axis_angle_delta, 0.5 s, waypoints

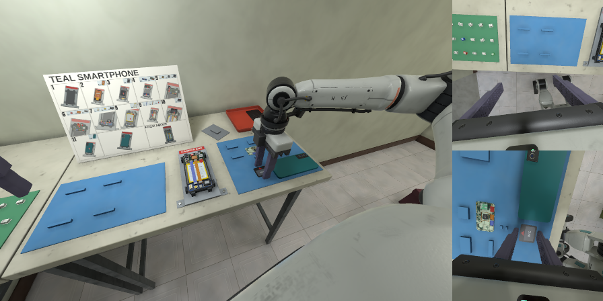R 384 -311 16, 0 0 -100, -98 18 0, 47. L 418 249 208, 0 0 -100, 0 -100 0, 128. Head -28 42. Camera 143 -40 408, 65 -35 -67, -48 -88 0

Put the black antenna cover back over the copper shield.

right position: 0.1 0.0 0.5; rotation: -0.41 -0.67 0.62 0.1; gripper: 3.8
left position: 0.0 0.0 0.0
